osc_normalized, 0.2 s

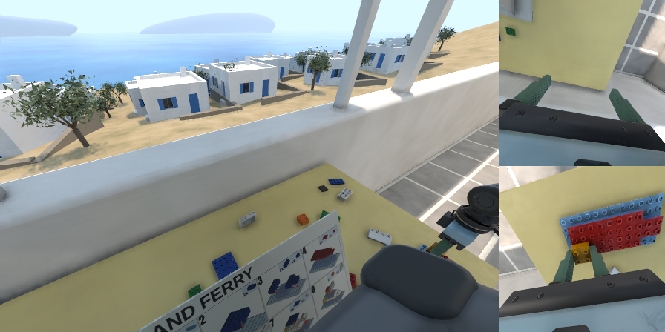R 164 -669 57, 1 0 -100, 1 100 0, 30. L 463 368 399, 1 0 -100, 0 100 0, 110. Base. Head -31 37. Camera 200 -45 573, 69 -41 -60, -51 -86 0

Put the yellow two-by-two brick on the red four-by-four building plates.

[0.012, -0.011, -0.009, 0.000, 0.000, 0.000, 0.99, 0.000, 0.000, 0.000, 0.000, 0.000, 0.000, -1.00, 0.000, 0.000, 0.000, 0.000, 0.000]
